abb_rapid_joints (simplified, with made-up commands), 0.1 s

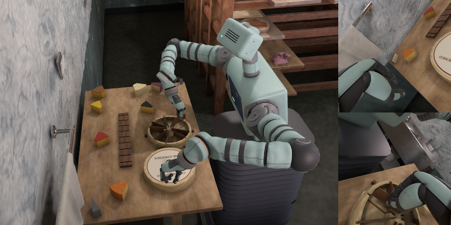R joints 77 63 -61 127 127 -71 -19, 355 -75 98, 0 1 -100, -37 93 1, 0, tips 12 34 105, 14 44 106, 5 37 55. L joints 60 117 -45 124 110 -54 41, 460 374 195, 0 0 -100, -99 17 0, 6, tips 13 -26 105, 13 -53 105, 5 -37 62. Torso joints 175. Base. Camera 550 1127 1098, -9 -78 -62, -99 13 -2
T_ROB_R: MoveAbsJ [77.2,63.5,-61.1,126.9,127.3,-71.4,-18.5], v10, fine, tool0;
T_ROB_R: g_MoveTo 0.0;
T_ROB_R: Set_thumb [12.5,33.5,104.7];
T_ROB_R: Set_index [14.3,44.3,105.9];
T_ROB_R: Set_middle [5.3,37.5,55.1];
T_ROB_L: MoveAbsJ [60.1,116.9,-45.5,123.6,110.4,-54.2,40.8], v10, fine, tool0;
T_ROB_L: g_MoveTo 6.4;
T_ROB_L: Set_thumb [12.5,-25.8,104.8];
T_ROB_L: Set_index [12.9,-52.8,105.2];
T_ROB_L: Set_middle [5.5,-36.7,62.1];
Set_torso [174.7];
Set_base [0.0,0.0,0.0];

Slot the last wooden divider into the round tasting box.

T_ROB_R: MoveAbsJ [77.1,63.3,-61.2,127.0,127.6,-71.4,-18.7], v30, fine, tool0;
T_ROB_R: Set_thumb [13.7,42.0,102.0];
T_ROB_R: Set_index [15.7,35.8,102.9];
T_ROB_R: Set_middle [5.3,37.0,55.8];
T_ROB_L: MoveAbsJ [60.1,117.0,-45.5,123.7,110.4,-54.2,40.8], v10, fine, tool0;
T_ROB_L: g_MoveTo 6.3;
T_ROB_L: Set_thumb [12.5,-25.1,104.8];
T_ROB_L: Set_index [12.6,-53.2,105.5];
T_ROB_L: Set_middle [5.4,-36.8,61.6];
Set_base [0.0,0.1,0.0];
